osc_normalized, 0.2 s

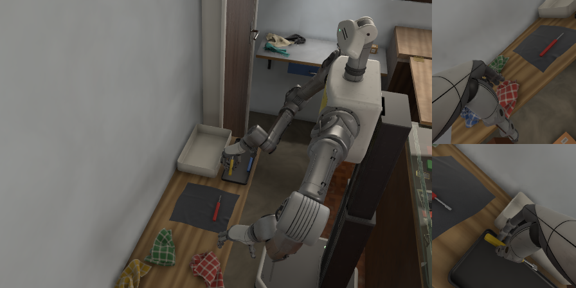R 480 -74 55, 0 0 -100, 99 16 0, 9, tips 16 37 135, 25 63 136, 7 63 135, -12 63 131. L 321 417 159, 0 0 -100, -99 17 0, 104, tips 9 10 133, 25 -112 135, 6 -113 135, -11 -113 131. Base. Camera 178 1222 1371, 21 -72 -66, -96 -29 1

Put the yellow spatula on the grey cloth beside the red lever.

[0.013, 0.186, 0.035, 0.000, 0.000, 0.000, 1.00, 0.000, 0.006, 0.001, 0.000, 0.000, 0.000, 0.000, 0.000, 0.000, 0.000, 0.000, 0.000, 0.000, 0.000, 0.000, 0.000, 0.000, 0.000, -1.00, 0.000, 0.000, 0.000, 0.000, 0.000, 0.000, 0.000, 0.000, 0.000, 0.000, 0.000, 0.000, 0.000, 0.000, 0.000]
